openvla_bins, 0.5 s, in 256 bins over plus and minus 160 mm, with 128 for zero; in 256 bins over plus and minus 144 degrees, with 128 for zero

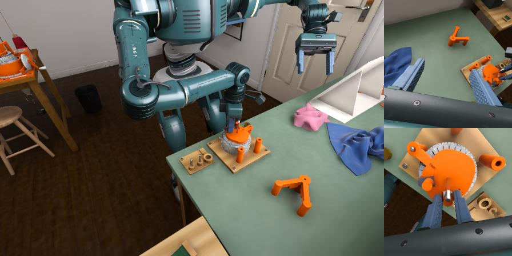R 142 -5 714, 3 76 65, -7 65 -75, 21. L 409 -193 636, -10 98 -15, -99 -8 13, 79. Base. Camera 570, -3 -76 -65

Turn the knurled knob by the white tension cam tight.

128 128 128 126 87 92 49 128 128 128 128 128 128 183 128 128 128
